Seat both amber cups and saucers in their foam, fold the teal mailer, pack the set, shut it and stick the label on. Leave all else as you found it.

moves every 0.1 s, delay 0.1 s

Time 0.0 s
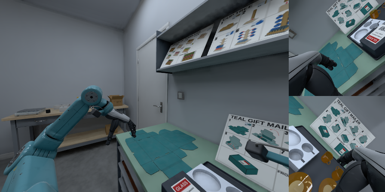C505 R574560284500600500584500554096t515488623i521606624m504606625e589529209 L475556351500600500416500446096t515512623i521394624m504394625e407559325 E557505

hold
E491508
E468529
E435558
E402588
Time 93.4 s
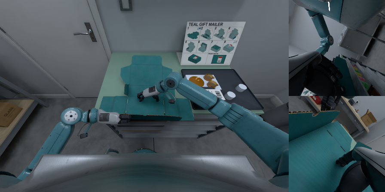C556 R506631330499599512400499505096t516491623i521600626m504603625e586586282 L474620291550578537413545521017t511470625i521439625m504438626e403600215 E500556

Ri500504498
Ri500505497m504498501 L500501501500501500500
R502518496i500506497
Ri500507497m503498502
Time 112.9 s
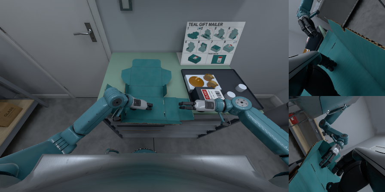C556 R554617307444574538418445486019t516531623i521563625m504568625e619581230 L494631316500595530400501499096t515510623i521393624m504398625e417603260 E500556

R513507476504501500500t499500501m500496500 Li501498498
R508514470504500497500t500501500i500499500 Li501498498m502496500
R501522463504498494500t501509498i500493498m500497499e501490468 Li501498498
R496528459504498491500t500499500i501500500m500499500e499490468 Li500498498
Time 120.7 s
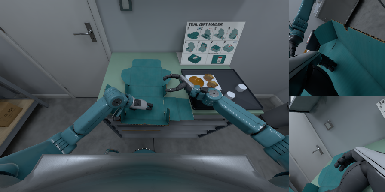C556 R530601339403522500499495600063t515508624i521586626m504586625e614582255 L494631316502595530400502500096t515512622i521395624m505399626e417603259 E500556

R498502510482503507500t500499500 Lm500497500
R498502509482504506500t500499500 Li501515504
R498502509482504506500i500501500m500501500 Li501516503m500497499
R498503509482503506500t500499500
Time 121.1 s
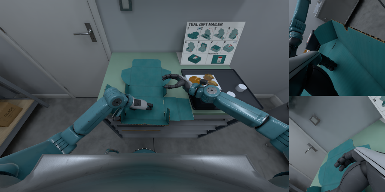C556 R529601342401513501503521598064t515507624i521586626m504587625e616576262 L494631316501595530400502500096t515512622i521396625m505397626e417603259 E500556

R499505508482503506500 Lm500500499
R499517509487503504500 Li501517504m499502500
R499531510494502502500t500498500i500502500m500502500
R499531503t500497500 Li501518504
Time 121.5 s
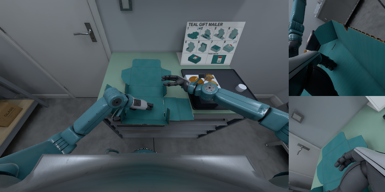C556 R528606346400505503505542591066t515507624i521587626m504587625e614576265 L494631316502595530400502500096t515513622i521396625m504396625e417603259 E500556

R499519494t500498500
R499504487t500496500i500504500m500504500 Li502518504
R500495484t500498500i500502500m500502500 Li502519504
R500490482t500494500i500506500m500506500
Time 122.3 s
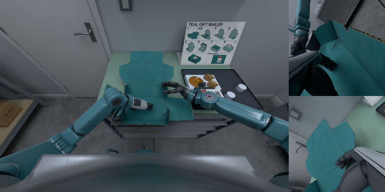C556 R528606334400506504506541591084t515498624i521596626m505598625e620573258 L494631316502595530400502500096t515513622i521396625m504397625e417603259 E500556

R498497478t500497500i500503500m498503500
R498499477t500493499i500506499m498507500 Li501521504
R498501476t500497499i500503499
R498506475t500496499i500504499m497505500
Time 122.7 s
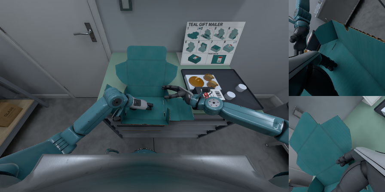C556 R527604324400506504506541591096t515492624i521602625m506606625e623570253 L494631316502595530400502500096t515513622i521396625m504397625e417603259 E500556

R498511473
R497514477503499501500m496501500 Li502521504
R497515485509498500500 Li502522504
R499515492513499500500m495499500e473546454
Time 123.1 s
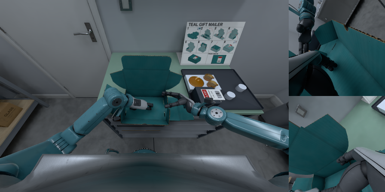C556 R526607314400505503504536593096t515489623i521604625m507608625e621578241 L494631316502595530400502500096t515513622i521397625m504397625e417603259 E500556

R500516495515499500500
R500517496516499500500m494497500
R500517497516499500500t500502500i500499500
R500514499512500501500t500504501m496498500 Li502522503
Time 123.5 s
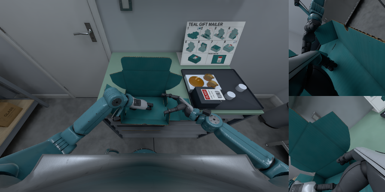C556 R526611312400506502503511599096t515489623i521604625m507608625e604596224 L494631316502595530400503500096t515513622i521397625m504397625e417603259 E500556

R500510501506500501500t499509502i500496501m497496501 Li502523503
R500509502502500500500t495520503i499489503m498491501
R501509503501500500500t494528502i499482504m498488501
R501509504501500500500t493525501i499484503m498489501
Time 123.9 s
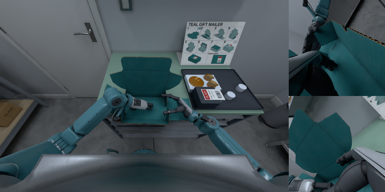C556 R526612312400505503503500600082t524503627i521597627m506603625e599599222 L494631316503595530400503500096t515513622i521397625m504397625e417603259 E500556

R500509504501500500500t493517499i500488501m498492501 Li502523504
R500508503502500500500t493511496i500491498m498486499
R500508503t494498498i500495497m498490499
R499508503501500501500t493492499i500500497m498494499
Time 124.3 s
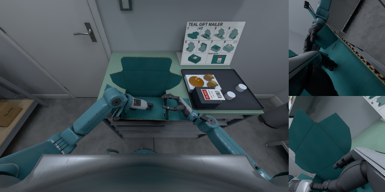C556 R527613313400506503503496600041t523529625i520579628m506591625e597600222 L494631316503595530400503500096t515513622i521398625m504397625e417603259 E500556

R499508502502500501500i500499499m498492501
R499509502502500500500t492486500i501502499m498493500
R499509502502500500500t492489500i501499499m498491500
R499510502502500500500t489482500i500505500m498499500
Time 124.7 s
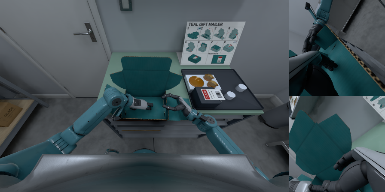C556 R527613315400505503502493600043t525523624i521579626m506583625e595602223 L494631316503595530400503500096t515513622i521398625m504397625e417603259 E500556

R500510502502500500500t488487500i500499500m498495500
R500510502503500500500t486483499i500503500m498501500 Li502522504
R499511502503500500500t484487499i500498500m498497500
R499512501503500500500t482488499m498499500
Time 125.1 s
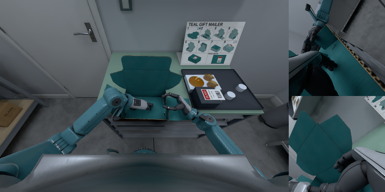C556 R527613316400505503502490599050t527516624i521581625m505581625e593603224 L494631316503595530400503500096t515513622i521399626m504397625e417603259 E500556

R499513501503500500500t483494500i500499500m498499500 Li502520503
Rt488505500i500495500m499498500
Rt489510499i500493499m499496499
Rt490505499i500495499m499497499 L495517501i502519503
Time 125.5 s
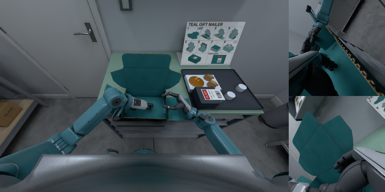C556 R527613317400506502501487599043t526520624i521578625m505579625e592603225 L495631316503595530400503500096t515513622i521399626m504397625e417603259 E500556

Rt490497500i500499500m498499500
Rt490491501i500503501
Rt491489501m498502500
Ri500502500 Li502518503
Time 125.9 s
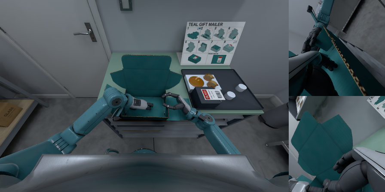C556 R527614317400505502502486599035t525527623i521576625m506578625e591604225 L494631316503595530400503500096t515513622i521399626m504397625e417603259 E500556

Rt491489501m498501500
Ri500501500
Ri500501500
Rt491490500i500501500
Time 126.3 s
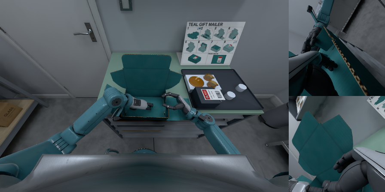C556 R527614317400505502502486599039t524525624i521578625m506579625e591604225 L494631316503595530400503500096t515513622i521399626m504397625e417603259 E500556

Ri500501500m498501500 Li502517503
hold
hold
Rt491491501
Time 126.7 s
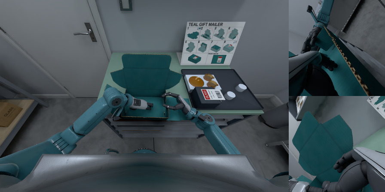C556 R527614317400505502502486599041t524523624i521579625m506580625e592604225 L494631316503595530400503500096t515513622i521399626m504397625e417603259 E500556

hold
hold
Li501516503
hold
hold
Li502516503
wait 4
Li502515502
hold
Li502515503
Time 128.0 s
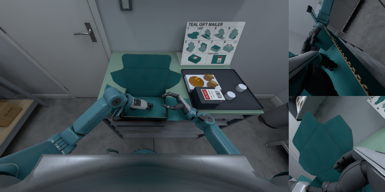C556 R527614317400505502502486599042t524522624i521579625m506580625e592604225 L494631316503595530400503500096t515513622i521398625m504397625e417603260 E500556

hold
hold
hold
hold
hold
Li502515503
hold
hold
hold
hold
hold
hold
hold
hold
hold
Li502514503
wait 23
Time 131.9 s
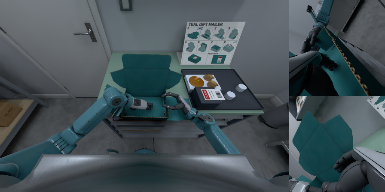C556 R527614317400505502502486599042t524522624i521579625m506580625e592604225 L494631316502595530400503500096t515512622i521398625m504397625e417603260 E500556

hold
hold
hold
Li502513503
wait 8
R500510501t492492500m499500500
R499510502t493493500m499499500
R499510502t493495500i500498500m499497500
R499510502t493496500i500497500m499496500
Rt491496500m497497500
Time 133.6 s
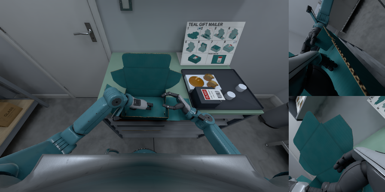C556 R526614317400505502502486599042t524521624i521578625m507578625e591604225 L494631316502595530400503500096t515512622i521398625m504397625e417603260 E500556

Rt491500500i500498500m497500500
R499509500t492504500i500496500m497499500
R499509500499501500500t492501500i500497500
Rt493497500
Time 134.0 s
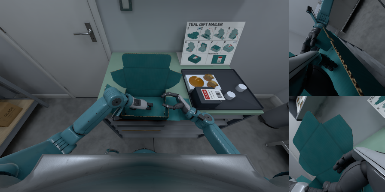C556 R526614318400505503502485599034t522526624i521574625m507577625e591604225 L494631316502595530400503500096t515512622i521398625m504397625e417603260 E500556

Rt494494500m498498500
Rt494493501i500501500 L496513500
Rt494492501 L495495500t505495501i503509502m500497500
Ri500502500 L494475499498500502500t504491502i502514502m500502500
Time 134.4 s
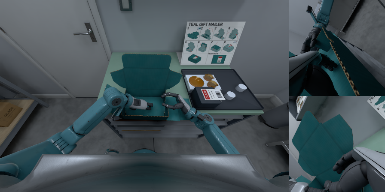C556 R526614317400505503502485599034t521526624i521574625m507575625e591604225 L493630315501596529400501500094t517508623i522402627m504397625e417602260 E500556

L493464500500500499500t500496502
Rm497501500 L491466499502501497500t497494502i499497499
L490471500502502495500t497496501i498495498m500506500
Rt494493500 L490473500502502494500t498496500i498496498m500508500
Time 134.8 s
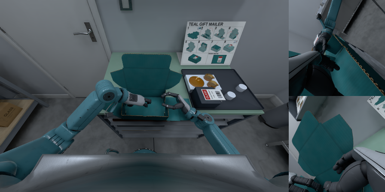C556 R526614317400506503502485599035t521525624i521575625m506575625e591604225 L490615315505595531400505501084t516502625i522407627m504400625e413600263 E500556

L489476499502502494500m500511500e489496496
L487479494503503493500t499496499i500504499m500507500e486498490
L480484484507504492500t499491499i500505500m500505500
L472490473511505490500t500490500i500507500m500507500
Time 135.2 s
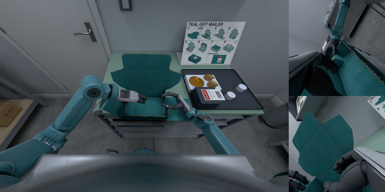C556 R526614317400505503502485599035t521525624i521575625m506575625e591604224 L484606311516592536401515506072t515497624i521410625m504410625e406598258 E500556

L468494465513506489500t500490500i500506500
L467497463514506489500i500508500m500507500
L465501467514506489500i500511500m500505500e454465427
L462504472514506489500t500495500i500507500m500507500e463458431
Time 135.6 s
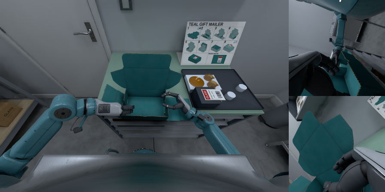C556 R526614318400506503502485599035t521525624i521575625m506575625e591604225 L471604297534579551406529519054t515487624i521419625m504418625e386589230 E500556

L458509482513506489500t500491500i500505500m500511500e483469439
L455514492512505489500t500490500i500506500m500506500e508492447
L451517496512505488500t500490500i500505500m500505500e521507457
L450518497513505488500t500497500i500505500m500505500
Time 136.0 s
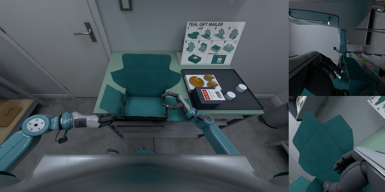C556 R526614318400506503502485599035t521525624i521575625m506575625e591604225 L453608292551562560414539533036t515477624i521427625m504426625e385583208 E500556

L459516509511504490500t500497500i500505500
L473513525507503494500t500500499i500501500m501500500
L489506532503502497500t501489498i500506499m500502499
L502499529499501499500t500502500i500499500m500499500
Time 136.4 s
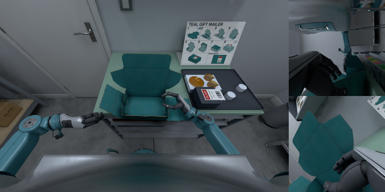C556 R526614317400506503502485599035t521525624i521575625m506575625e591604225 L441611300560549564420544542029t516474624i521431625m505429625e389589213 E500556

R501510498 L509492521497501500500
L512489515497502500500
L514488513497502500500t500506500i500496500m500496500e494498519
L515489514497503500500t500502500i500498500m500498500
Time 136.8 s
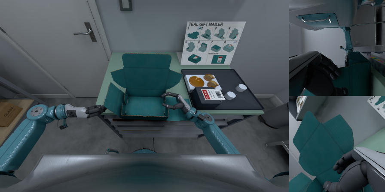C556 R526614318400506503502485599035t522525624i521575625m506576625e591604225 L446607307562551560422546542033t515477624i521429625m504429625e387590222 E500556

L516491515497503500500t500506500i500494500m500494500
L516492516498504501500t500502500i500498500m500498500
L517493516498503501500t500507500i500494500m500493500
L517495516498503501500t500502500i500499500m500498500
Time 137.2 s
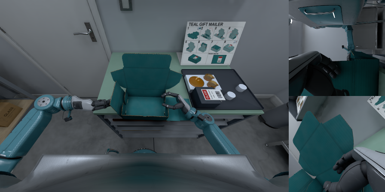C556 R526614317400506503502485599035t522525624i521575625m506576625e591604225 L453604313564554555423546544042t515482624i521425625m504424625e387590232 E500556

L518497514t500507500i500494500m500492500
L518499511t500501500i500499500m500496500
L521503509t500506500i500493500m500490500
L524507509t500505500m500492500
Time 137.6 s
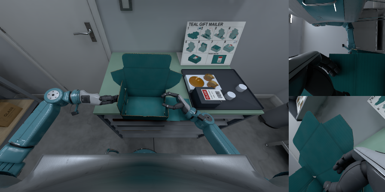C556 R526614318400506503502485599035t522525624i521575625m506576625e591604225 L461604318565554553424547545052t515486624i521420625m504417625e390593240 E500556

L518507506
Lm500499500
Li500497500m500503500
Lm500504500
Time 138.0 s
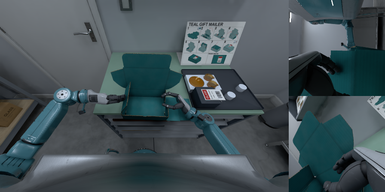C556 R526614318400506503502485599035t522525624i521575625m506576625e591604225 L465605319565554553424547545060t515491624i521417625m504413625e393595241 E500556

L502501501i500497500
L510506503500498502500
L520513505500496504500m500501500
L522519505500493508500i500497500
L518522505500490511500t500498500i500501500m500502500e500500499
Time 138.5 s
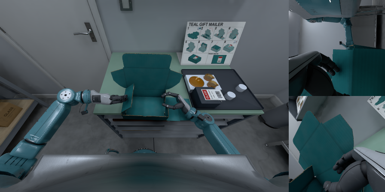C556 R526614318400506503502485599035t522525624i521575625m506576625e591604225 L470609320561557555421544542060t515491624i521416625m504416625e395596242 E500556

L511520503500488513500t500497500m500501500
L506516501499487514500t501489500i500509500m500503500
L504513500499487513500t501479497i500516499m500506499
L502512501499488512500t502473495i500520498m500510499
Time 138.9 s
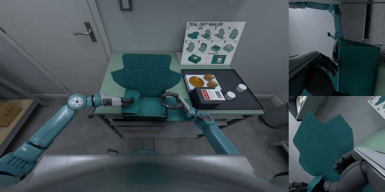C556 R526614318400506503502485599035t522525624i521575625m506576625e591604225 L474616321539567563408528527052t516485624i520417625m504418625e393595241 E500556

L500510502499491510500t501486497i500512499m500505499
L500508501499494507500t502486497i500513498m500507499
L500507500499496505500i500511498m500505499
L499508500499496505500t504485497i500513498m500508500
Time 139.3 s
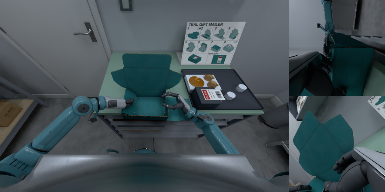C556 R526614318400506503502485599035t521526624i521575625m506576625e591604225 L473619322523571567403517516029t513472622i520429624m504427624e395597240 E500556

L499508501499496505500t505484496i500512497m500507499
L499507501498496505500t505483495i500512497m500506499
L500506501t506486496i500509498m500504499
L501505500499499502500t506494499i500505500m500501501
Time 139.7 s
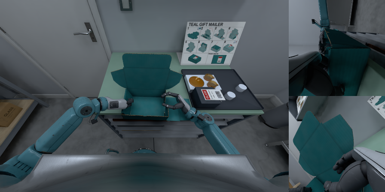C556 R526614318400506503502485599034t521526624i521575625m506575625e591604225 L472621322514573567401511510015t513466621i521436623m504435623e397598240 E500556

Lt506499501i500501501m500498502
Lt505502502i500499501m500497502
Lt503503501i500498500m500497501
Lt501499500i500501500m500501500
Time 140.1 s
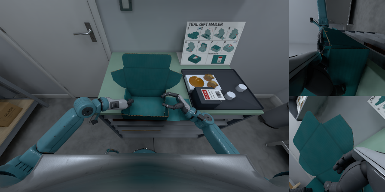C556 R526614318400506503502485599034t521526624i521575625m506575625e591604225 L472622321513573567401510509020t517469623i521435625m504433625e398599239 E500556

Lt500499500m500501500
Lt499500500i500502500
L500504502497499502500i500501500
L500508503492496505500t501500500i500499500m500499500
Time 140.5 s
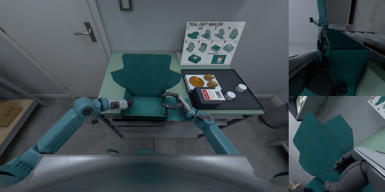C556 R526614318400506503502485599034t521526624i521575625m506575625e591604225 L472622321513573567401510509022t516471624i521434625m504434625e398599240 E500556

L500512504487494507500t501500500
L500513504484495507500t501501500i500499500m500498500
L499512504483497505500i500501500
L499512504482498503500i500501500
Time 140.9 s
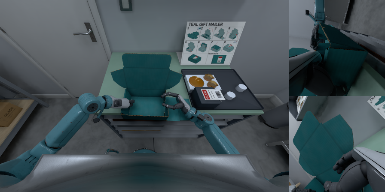C556 R526614318400506503502485599034t521526624i521575625m506575625e591604225 L472627322502585552400502501025t517471624i521431625m504432625e403601248 E500556

L499510503484499501500t498500500
L498505502491499499500t499491498i500507498m500503499
L496503501497499498500t500482495i500512497m500506498
L496503500500499497500t502473490i500519494m500510497
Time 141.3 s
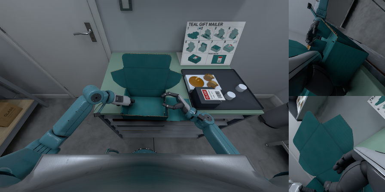C556 R526614318400506503502485599034t521526624i521575625m506575625e591604225 L471630322501593536400502499020t516468623i520433625m504432624e405600252 E500556

L497502500500499497500t502477490i500518494m500509497
L497502500500499497500t503478490i500518493m500508497
L497502500501499498500t503477490i499519493m500510497
L498501500501499498500
